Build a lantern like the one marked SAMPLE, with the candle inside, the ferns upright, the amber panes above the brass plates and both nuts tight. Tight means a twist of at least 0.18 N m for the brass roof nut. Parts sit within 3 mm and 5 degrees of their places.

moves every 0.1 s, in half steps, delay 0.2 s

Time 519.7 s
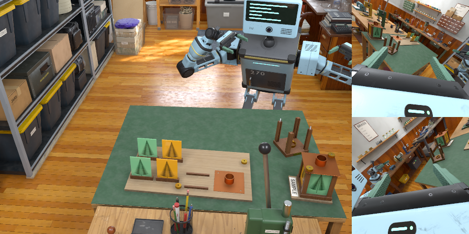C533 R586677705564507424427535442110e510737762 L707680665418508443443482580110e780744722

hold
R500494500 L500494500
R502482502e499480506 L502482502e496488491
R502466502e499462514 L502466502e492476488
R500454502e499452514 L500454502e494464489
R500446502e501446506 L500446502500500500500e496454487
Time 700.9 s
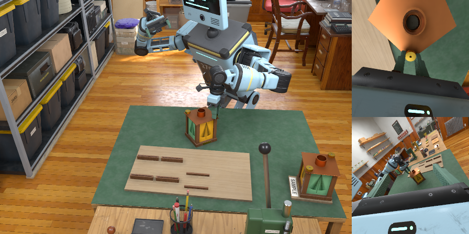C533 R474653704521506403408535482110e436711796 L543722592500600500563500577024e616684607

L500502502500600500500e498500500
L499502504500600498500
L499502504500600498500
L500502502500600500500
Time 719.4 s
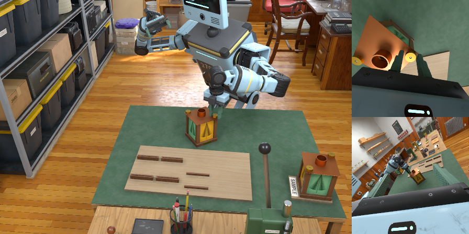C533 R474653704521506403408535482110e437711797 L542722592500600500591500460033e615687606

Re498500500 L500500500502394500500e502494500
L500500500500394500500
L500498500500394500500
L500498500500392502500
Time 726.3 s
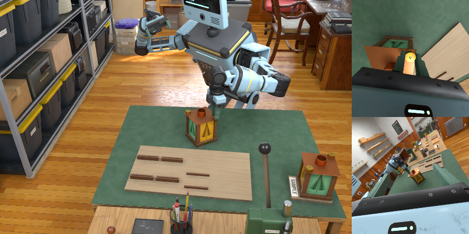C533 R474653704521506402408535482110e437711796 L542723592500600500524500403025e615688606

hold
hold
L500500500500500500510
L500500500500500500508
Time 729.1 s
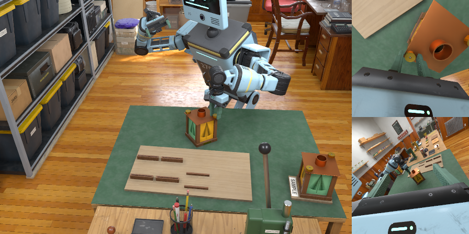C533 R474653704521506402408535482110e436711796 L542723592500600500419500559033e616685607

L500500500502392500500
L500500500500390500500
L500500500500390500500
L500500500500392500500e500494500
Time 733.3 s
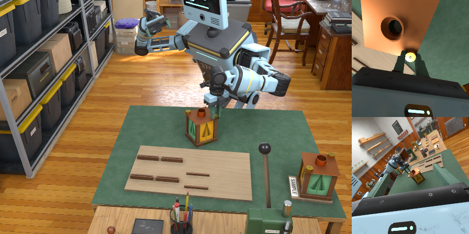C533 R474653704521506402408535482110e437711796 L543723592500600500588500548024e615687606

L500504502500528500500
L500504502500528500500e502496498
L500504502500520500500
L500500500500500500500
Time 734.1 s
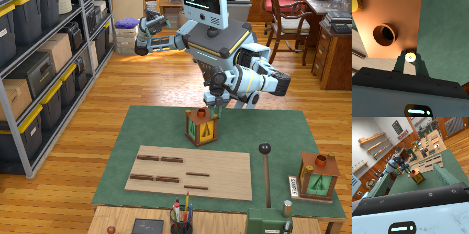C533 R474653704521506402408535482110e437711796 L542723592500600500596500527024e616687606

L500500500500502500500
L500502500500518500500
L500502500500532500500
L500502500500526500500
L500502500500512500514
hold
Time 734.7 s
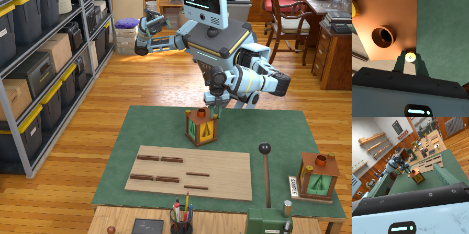C533 R474653704521506402408535482110e437711796 L542723592500600500599500514024e615687606

L500500500
hold
hold
hold
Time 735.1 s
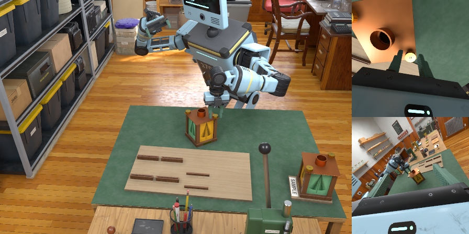C533 R474653704521506402408535482110e437711796 L542723592500600500599500511038e615687606

hold
L500474500
L501450504500498500500
L509444516500492500500
L517450528500484500500
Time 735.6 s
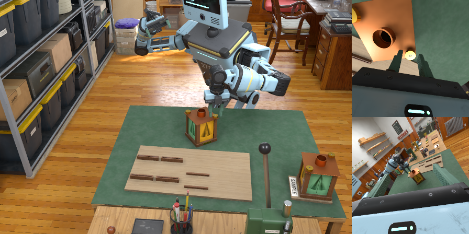C533 R474653704521506403408535482110e437711796 L543718592500600500599500512038e615685606

L528450544500476500500
L534448556500470500500e529476510
L539450561500466500500e532470513
L538450563502464500500e526476511
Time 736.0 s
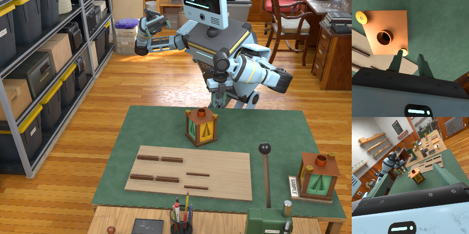C533 R474653704521506403408535482110e437711796 L548706601499600500596501528038e619681608

L535452558502466500500e522478511
L531458551500472498500e518478510
L525468540500478498500e515480509
L519478528502484500500e515484509
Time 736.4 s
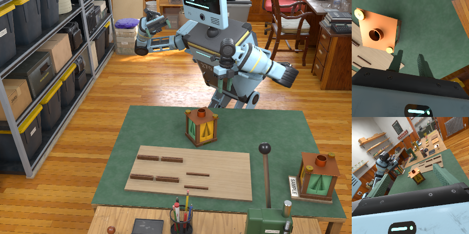C533 R474653704521506403408535482110e437711796 L556696613499600499586501551038e624676610

L509488516502492500500e509488506
hold
hold
hold
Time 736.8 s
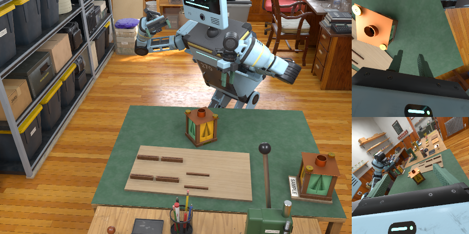C533 R474653704521506403408535482110e437711796 L558693617499600500582500557038e626674611

hold
hold
hold
hold
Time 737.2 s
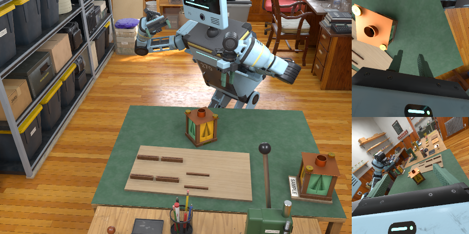C533 R474653704521506403408535482110e437711796 L558693617500600500582500557038e626674611

hold
hold
hold
hold
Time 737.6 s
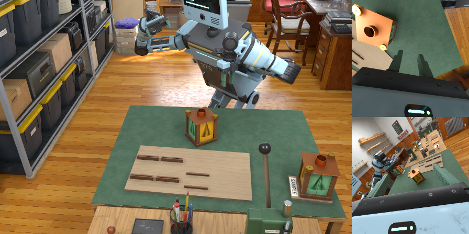C533 R474653704521506402408535482110e437711796 L558693617500600500582500557038e626674611

done
